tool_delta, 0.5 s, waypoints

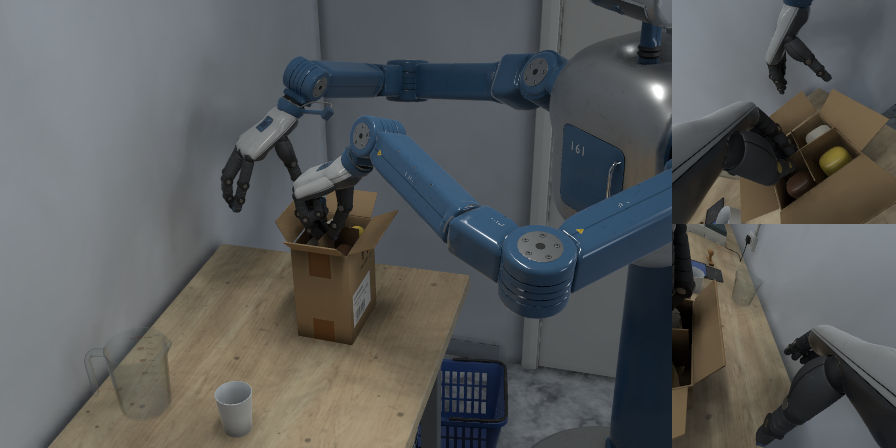R -203 933 1842, 0 100 0, -89 0 -45, 136, tips 21 -15 175, 30 148 177, 6 149 178, -18 150 173, -40 147 146. L -68 919 1639, -3 100 4, 90 5 -43, 1, tips 22 -54 177, 34 -76 178, 9 -76 178, -14 -60 80, -31 -59 72. Camera 1165, -3 48 87, 100 5 0

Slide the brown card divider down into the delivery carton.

R501500500500500500500 L501496419502500499529t500515500i500484500m500483500r500502508l501503508
